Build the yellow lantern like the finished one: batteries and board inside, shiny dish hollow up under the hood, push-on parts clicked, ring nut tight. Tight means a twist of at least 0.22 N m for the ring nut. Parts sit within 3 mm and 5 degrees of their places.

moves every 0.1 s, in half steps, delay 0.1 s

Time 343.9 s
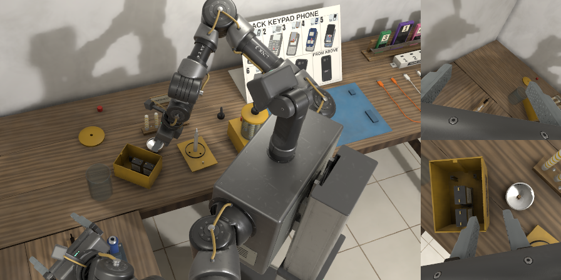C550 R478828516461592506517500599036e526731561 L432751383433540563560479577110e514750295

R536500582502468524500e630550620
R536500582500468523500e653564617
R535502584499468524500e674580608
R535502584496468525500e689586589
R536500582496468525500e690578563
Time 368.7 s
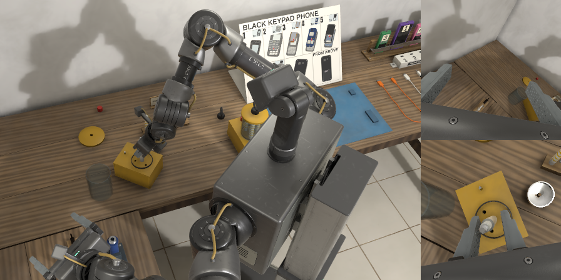C550 R465824501463590524554500584030e509722527 L432751383433540563560479577110e514750295

hold
hold
R500476500500500500506
R500450500
R500428500
R502424501
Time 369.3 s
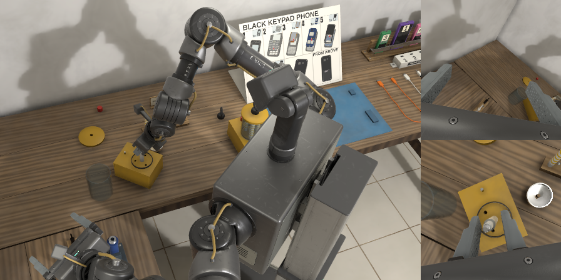C550 R464818501463590523554500584036e512717527 L432751383433540563560479577110e514750295

R500422503
R498426506502498501500e536450502
R482452527502490504500e533470520
R469482554504480508500
R456518579506474512500
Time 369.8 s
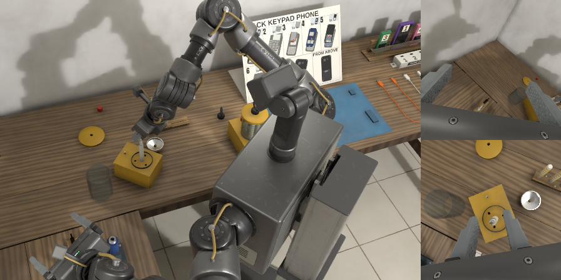C550 R463802503461589523550500586036e520708532 L432751382433540563560479577110e514750295

R449538589506470515500
R446552592505468516500
R446554592505468516500e521566596
R449552592505468516500
R449552592504468518500
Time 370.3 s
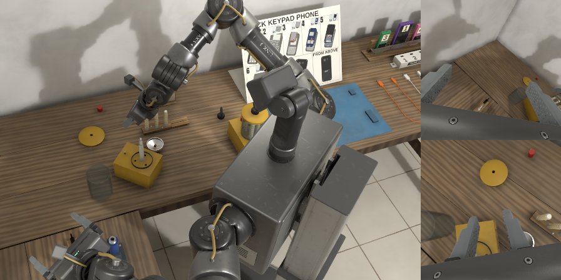C550 R451812524446583515528500596036e524722553 L432751383433540563560479577110e514750295

R449552592503466520500
R447554590501466518500
R449552589501468518500e547600578
R450552587501468518500
R450552587498468519500
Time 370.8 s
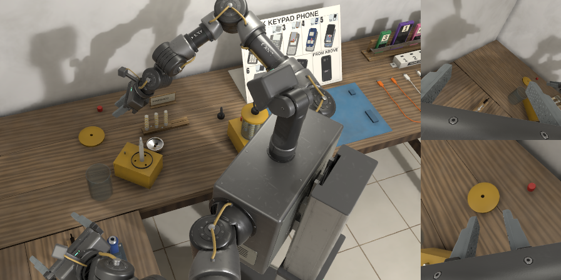C550 R438824546433574501501500600036e534744572 L432751383433540563560479577110e514750295

R447550588498466519500e522592531
R448550586497468518500e507600518
R452548581497470518500
R464538565496476515500
R472528547497480510500
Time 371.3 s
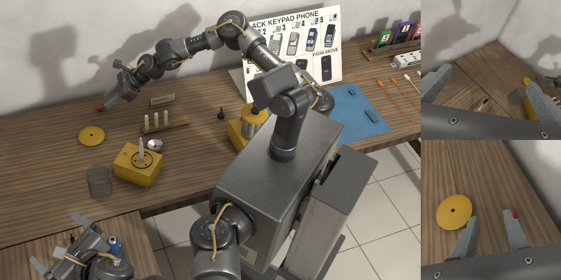C550 R427836566426565481475500597036e535765576 L432751383433540563560479577110e514750295

R485514524
hold
R498498499499500502500
hold
R500500500
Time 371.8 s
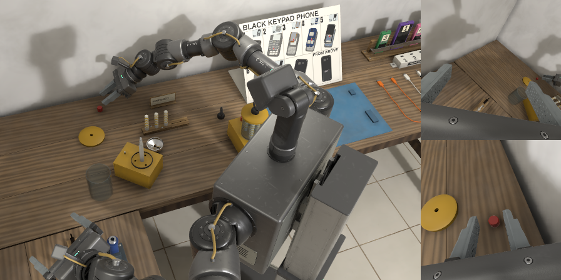C550 R424839570425562475469500595036e533769574 L432751383433540563560479577110e514750295

hold
R496510499
R488524496
R483538492
R480542493
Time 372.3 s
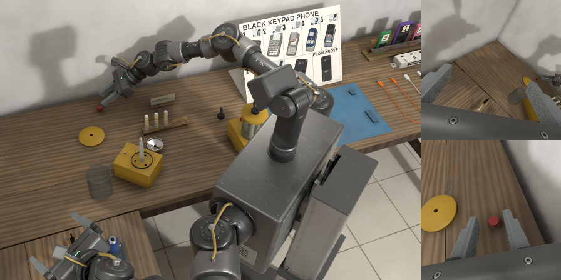C550 R423842570425562475469500595036e531772572 L432751383433540563560479577110e514750295

R482540494
R484536495502500501500
R490526497
R494512498
hold
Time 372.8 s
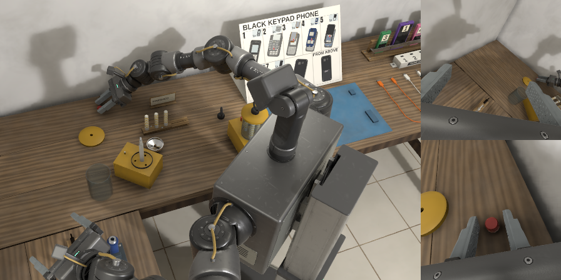C550 R419850569425561476469500595036e527779567 L432751383433540563560479577110e514750295

hold
R500500500500500500471
hold
hold
hold
hold
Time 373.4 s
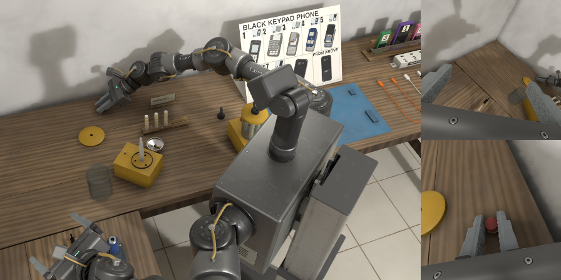C550 R419850569425561476469500595019e527779567 L432751383433540563560479577110e514750295

hold
R502496501
R502474497
R506450489500498500500
R520440460500494500500
R535448426500488500500
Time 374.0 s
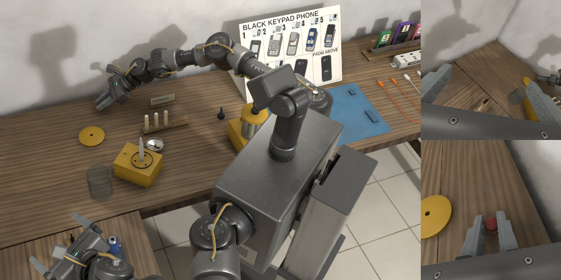C550 R420843566425561475468500595018e529773571 L432751383433540563560479577110e514750295

R547460403500486500500
R549466394498484499500
R550470393498482499500e522456517
R551470391498482499500e517458510
R553470392500482500500 Le502498501
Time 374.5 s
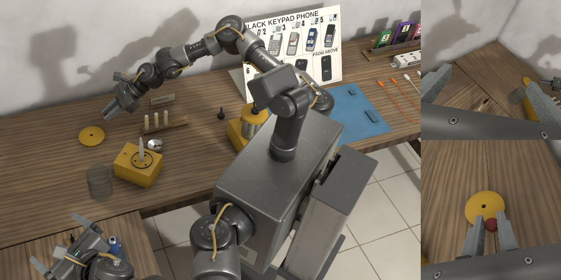C550 R431834542429562466456500590018e536761576 L432751383433540563560479577110e514750295

R553470392500484500500
R550466393500484500500
R553472392498482499500
R549470394498482499500
R547474400498484499500
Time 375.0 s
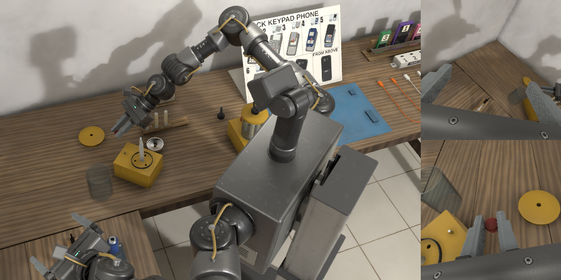C550 R444827516435562456444500583018e537754576 L432751383433540563560479577110e514749295

R536490425500488500500
R526506449500492500500
R512512477
hold
hold
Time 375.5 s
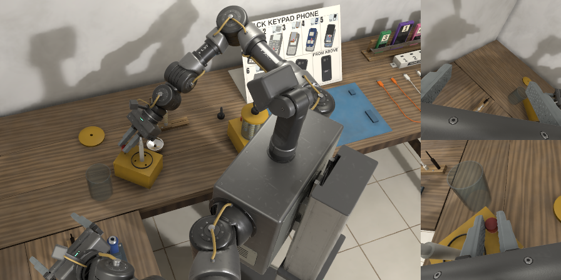C550 R450827505437562452440500580018e535754575 L432751383433540563560479577110e514749295

hold
R498500499
R498504499
R498510499
R500514500499500502500
R500516500
